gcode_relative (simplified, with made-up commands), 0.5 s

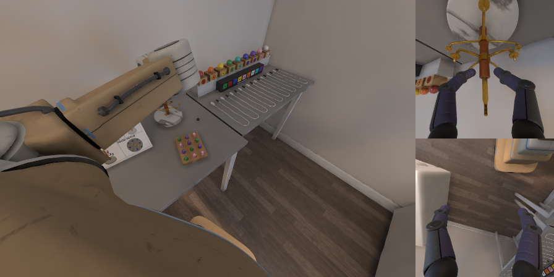R 340 -376 302, 0 0 -100, 0 100 0, 126, tips 0 -74 146, 0 74 147. L 515 595 153, 45 47 -76, -72 69 0, 34, tips 0 25 146, 0 -25 147. Base. Head 32 50. Camera 89 41 585, 54 34 -77, 53 -85 0

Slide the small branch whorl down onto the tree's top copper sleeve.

T2 G91 G1 X-29.4 Y-17.4 Z40.2 A-0.9 B0.6 C0.5 S35.3
